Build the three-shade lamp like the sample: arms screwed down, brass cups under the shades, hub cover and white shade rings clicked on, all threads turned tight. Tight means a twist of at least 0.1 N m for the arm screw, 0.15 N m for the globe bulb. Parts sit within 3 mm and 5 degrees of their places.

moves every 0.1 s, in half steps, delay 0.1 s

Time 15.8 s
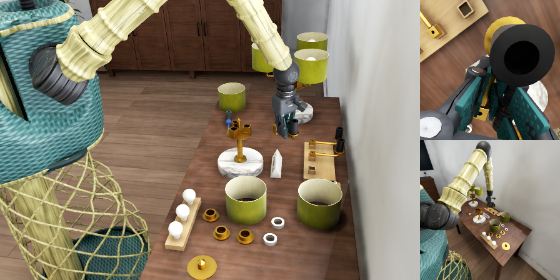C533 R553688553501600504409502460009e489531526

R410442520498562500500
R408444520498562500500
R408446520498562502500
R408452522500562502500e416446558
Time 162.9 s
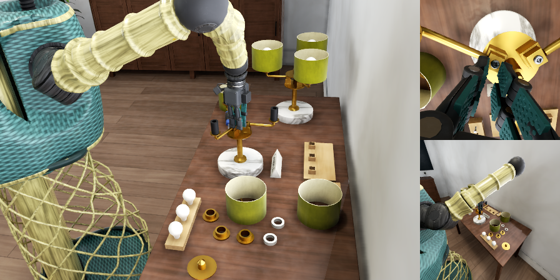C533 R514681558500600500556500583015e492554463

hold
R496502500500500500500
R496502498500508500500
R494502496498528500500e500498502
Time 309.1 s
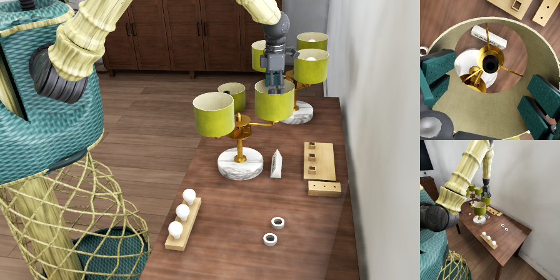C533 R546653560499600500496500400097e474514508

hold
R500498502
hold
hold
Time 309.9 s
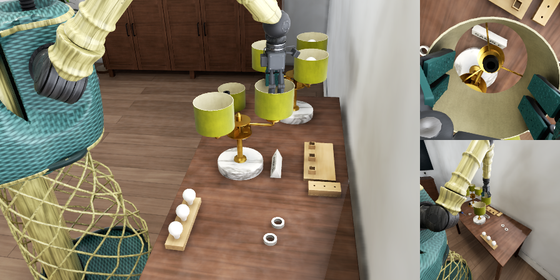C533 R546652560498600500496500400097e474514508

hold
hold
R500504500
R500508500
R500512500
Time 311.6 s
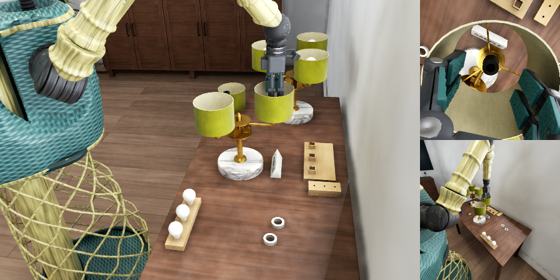C533 R546655560498600500496500400070e476516509

R494444512500508498500e474474494
R488432524500516498484
R478446550500530500500
R470468576500544500500
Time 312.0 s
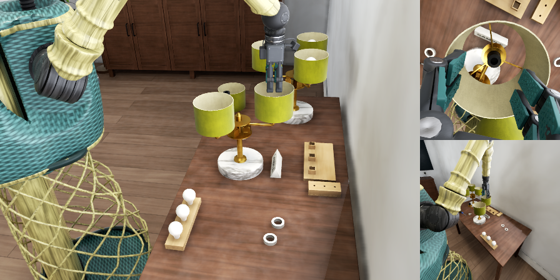C533 R545644562499600500489500401069e470510508

R464492594500554500500
R462508596500558500500
R462530586500554500500e480502606
R468552576500548498500e492516598
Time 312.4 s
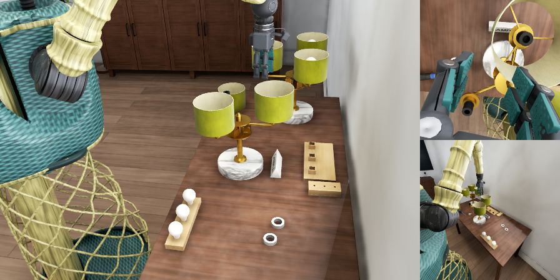C533 R538641581499600501453500411054e463506529

R474572568500542498500
R476584562500538500500
R476588558500534500500
R476590554502534498500
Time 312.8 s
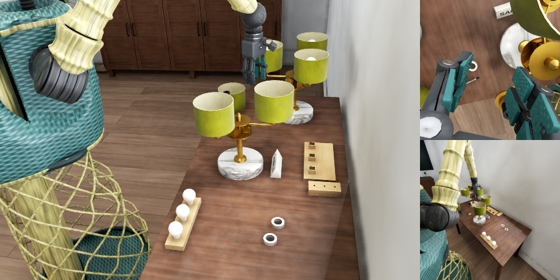C533 R532656596500600500427500432054e463511550

R478592550502532498500
R480596546500528500500
R484598542500524500500e524564564
R484600538502524498500
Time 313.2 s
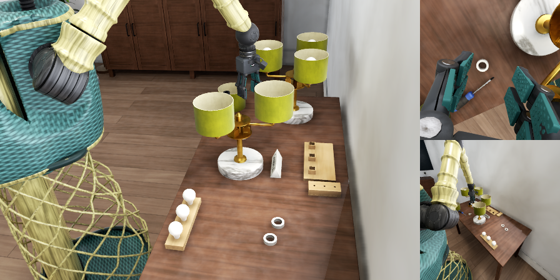C533 R527676607500600500413500451054e465523569

R484600536502522498500
R484600536500522500500
R486598536500522500500
R488592532500520498500
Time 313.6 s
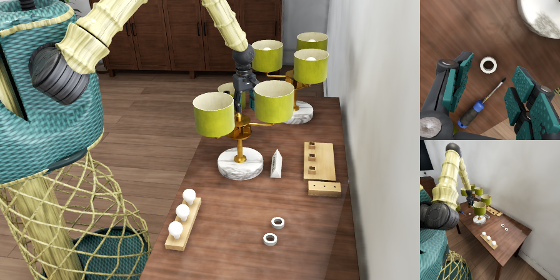C533 R524698615500600500406500467054e470539582

R490568522500514498500
R492542516502508498500
R494520508
R498506502500502500500
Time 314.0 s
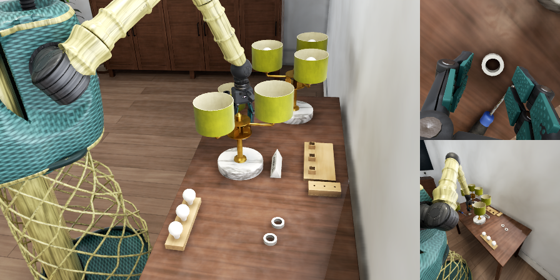C533 R522714621500600500403500478054e472551591

hold
hold
R498510500
R498524500
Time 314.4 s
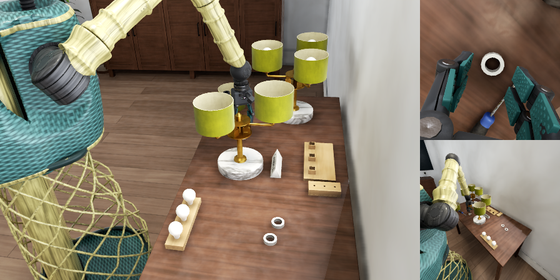C533 R521715621500600500402500479054e472552592

R496542502
R494556502e520542506
R492558502
R496552502
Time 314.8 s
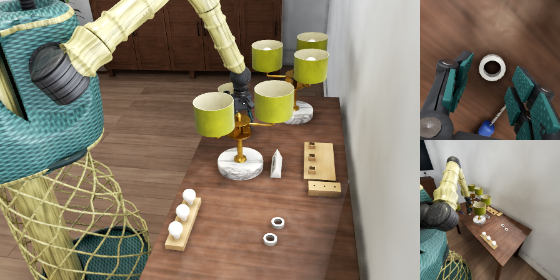C533 R520723622500600500402500479054e474558593

R498536500
R498520500
R500506500
hold
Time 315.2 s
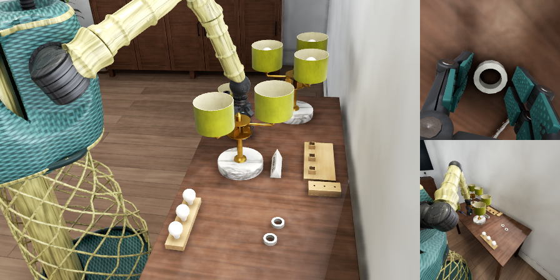C533 R520732622500600500402500479054e477565595

hold
R498500500500500500474
hold
hold
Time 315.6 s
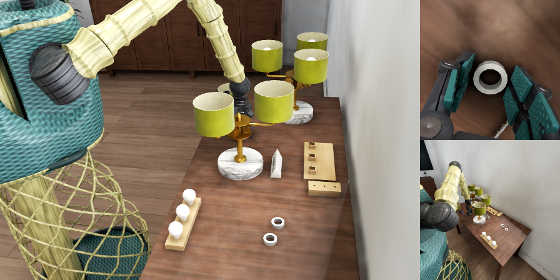C533 R520732622500600500402500479042e477565595

hold
R500498500
R500492500
R500482500
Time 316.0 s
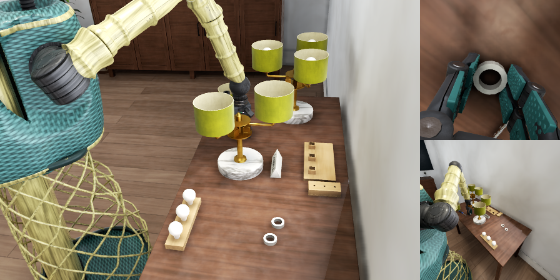C533 R520732622500600500402500479039e477565595

R500468500
R500458500
R498460500
R500470500
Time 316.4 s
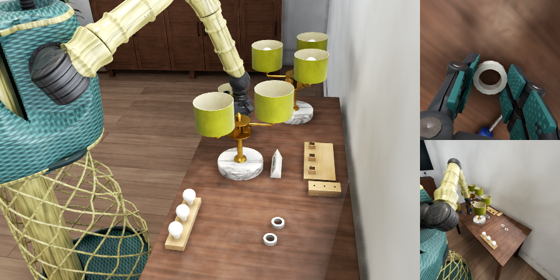C533 R520725622500600500402500479039e475560594

R500486500
hold
hold
R500484498
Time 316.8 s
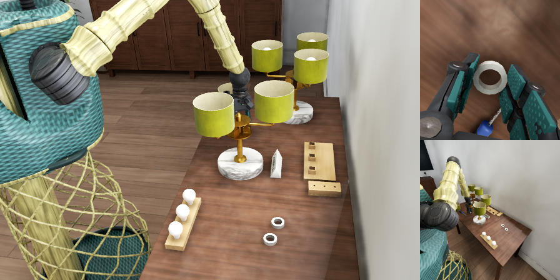C533 R520722622500600500402500479039e474557593

R502464494
R504434488
R506414482
R508400476
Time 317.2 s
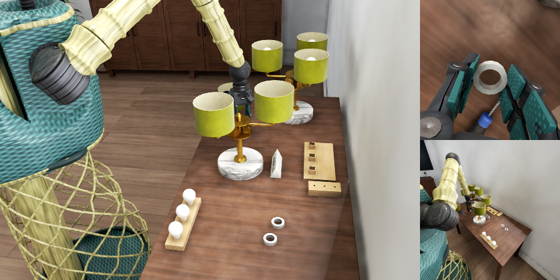C533 R521712620500600500402500479039e471551591

R510398472e476422454
R512398468
R516400462
R518402456
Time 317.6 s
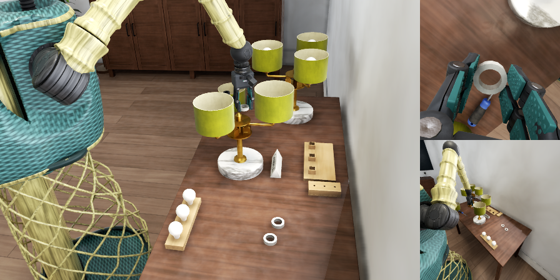C533 R523690613501600500402501478039e466534582

R520404452
R522408446
R524410442e482444436
R524410438e482446434
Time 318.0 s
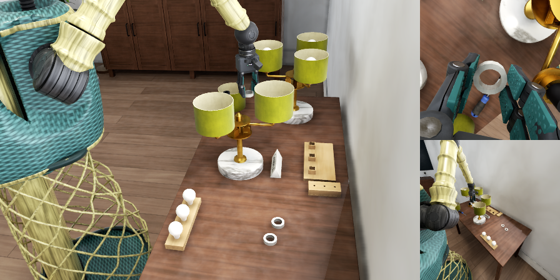C533 R528669602500600500402501478039e460520571

R526412438
R526412438
R526414438
R526424434
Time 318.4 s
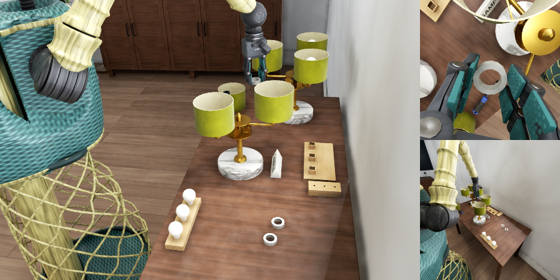C533 R533650589500600500402500478039e455508557

R530438426
R534466418
R536492412e522498438
R536512414500500500500e530506442
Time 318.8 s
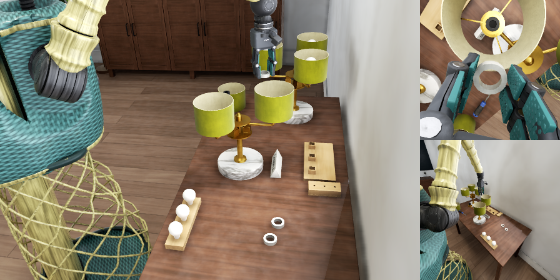C533 R540639572500600500402500478039e453502545

R532520422e530510454
R522518446
R510514472
R502508492
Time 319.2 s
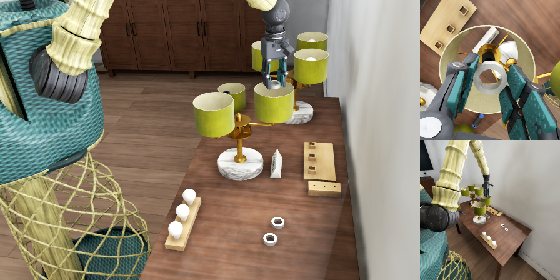C533 R546643557500600501402500478039e459504534

hold
hold
hold
R498510504
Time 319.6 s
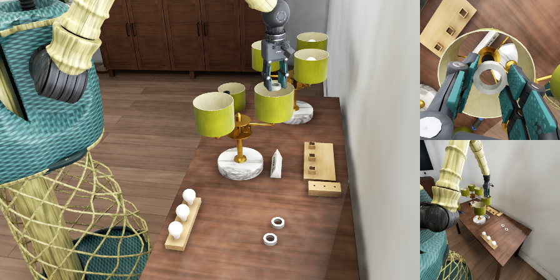C533 R546644557500600500402500478039e460505534

R498524508
R498544512504500500500
R500558512510500502500
R500564504516500504500
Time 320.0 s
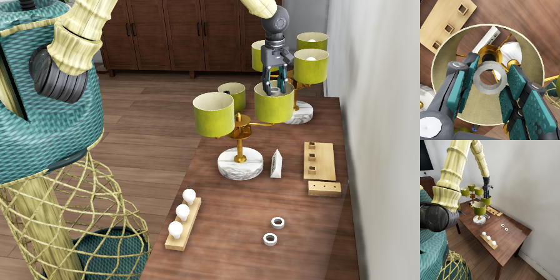C533 R546651559500600502402500478039e463507535

R500558496522500504500
R498542496520500504500
R498524496514500502500
R500510500
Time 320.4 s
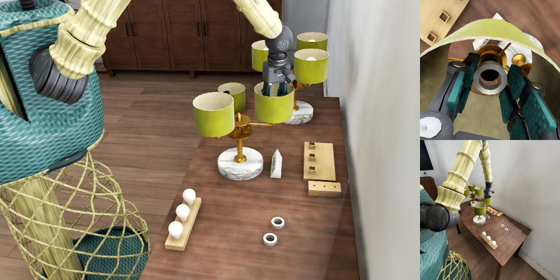C533 R546662558497599515402500478039e473514522

R498502502502500500500
hold
hold
hold
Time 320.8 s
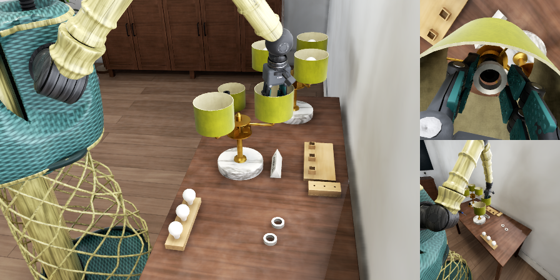C533 R546662558497598517402501478039e475515519

hold
R500504502
R502508502498500500500
R502508504
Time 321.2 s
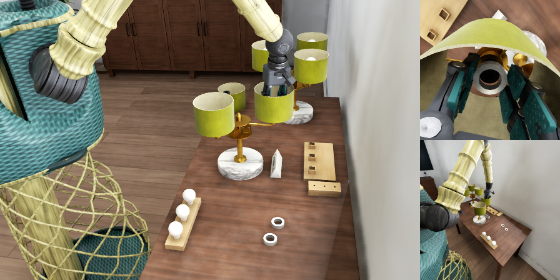C533 R546663558497598517402500478039e475515519

R500504506
R496500506
R498502506498500500500
R498504504490500498500e496498536
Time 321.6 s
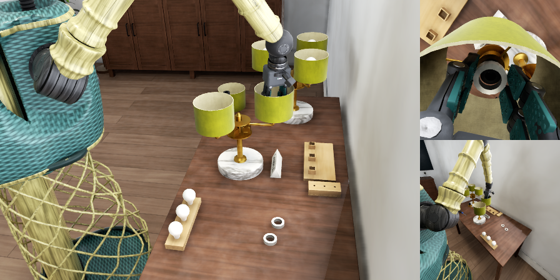C533 R546664559497599516402500478039e476516521

R500504506482500496500
R498504506478500494500
R500504504478500494500
hold
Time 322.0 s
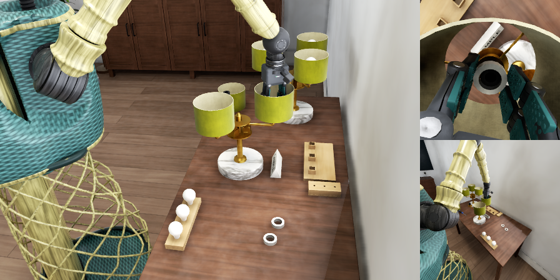C533 R546665560499600503402500478039e473515534

R500502500496500500500
hold
hold
R500508500
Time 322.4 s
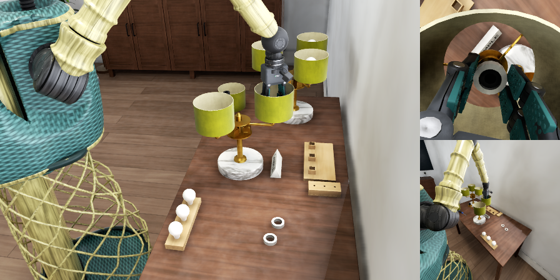C533 R546666560500600499402500478039e472516541

R500518500
R500526500
R500526500
R500520500
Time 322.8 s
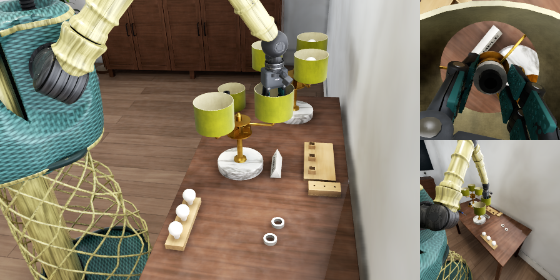C533 R546669560500600499402500478039e473517541

R500524500
hold
R500522500
R500512500
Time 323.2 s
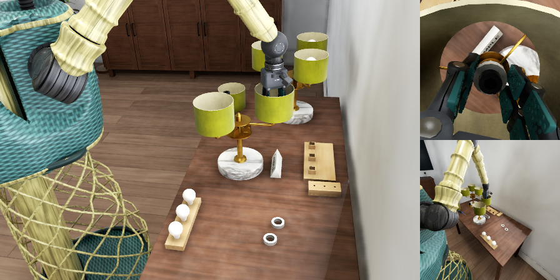C533 R546670560500600499402500478039e474518542

R500502500
R500498500
R500494500
hold
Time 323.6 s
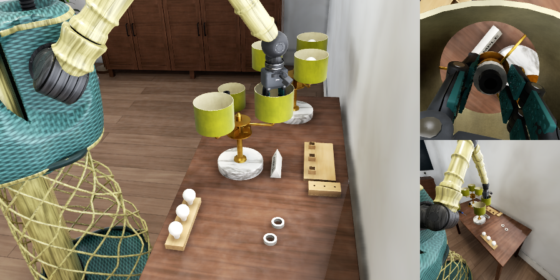C533 R546669560500600499402499478039e474518542

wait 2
R500498500
R500496500
hold
R500496500
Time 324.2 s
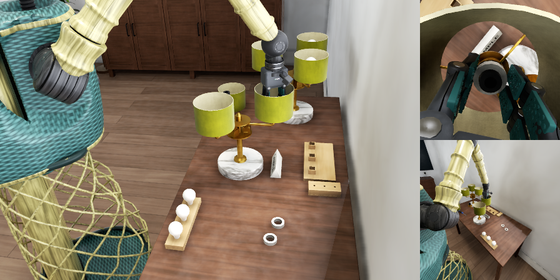C533 R546668560500600499402500478039e473517541

hold
hold
R500504502
R500508502500500500511
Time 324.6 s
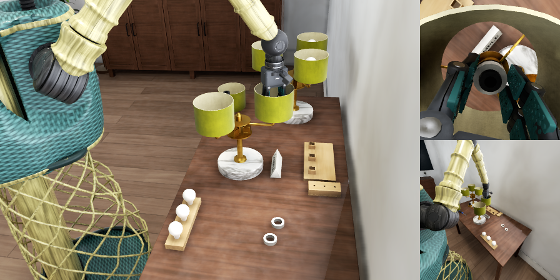C533 R546668560500600499402500478039e473517541

hold
hold
hold
R498498500
